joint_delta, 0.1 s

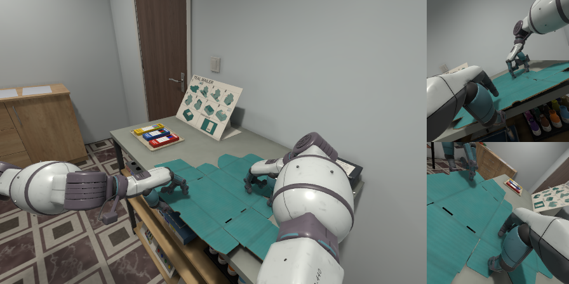R joints 78 23 -48 59 86 -84 -73, 831 -122 23, 0 0 -100, -8 100 0, 41, tips 22 15 153, 21 98 155, 8 54 93. L joints 36 33 -52 131 -23 -72 69, 588 22 47, 51 -15 -85, -86 -4 -51, 28, tips 21 -24 154, 22 -91 155, 8 -54 93. Torso joints 499. Base. Camera 347 -378 509, 61 63 -48, 74 -67 5

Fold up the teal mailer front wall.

R499496492496490504503505t500501500i500511500m500500500 L539491519521553459465498t500498500i500500500m500500500 B500500500
